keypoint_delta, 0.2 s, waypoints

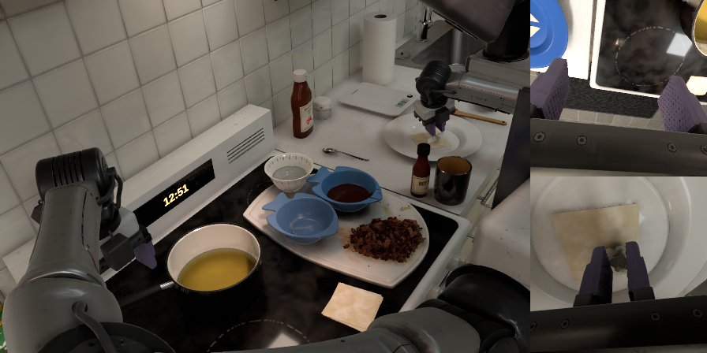R 413 716 1174, 18 96 22, 93 -24 27, 18. L -259 490 462, 0 100 0, 62 0 79, 94. Base. Camera 1677, -6 58 81, 100 10 0

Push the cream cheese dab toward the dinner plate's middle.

R485506498529495507527487505 L500500500 B500500500
